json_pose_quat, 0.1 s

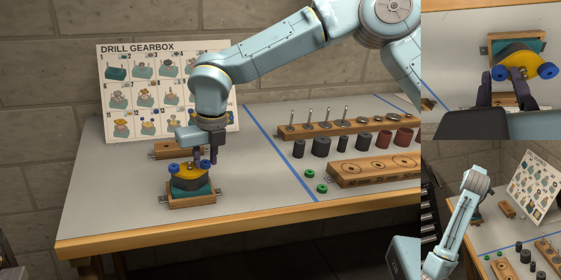R 608 -120 99, 0 0 -100, 85 53 0, 28. Base. Camera 505 486 506, 15 -85 -50, -98 -18 1
{"arm": {"position": [0.608, -0.120, 0.099], "rotation": [0.001, -0.486, -0.874, 0.002], "gripper": 0.028}, "base": [0.000, 0.000, 0.000]}

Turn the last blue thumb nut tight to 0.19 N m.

{"arm": {"position": [0.609, -0.120, 0.099], "rotation": [0.001, -0.480, -0.877, 0.001], "gripper": 0.000}}
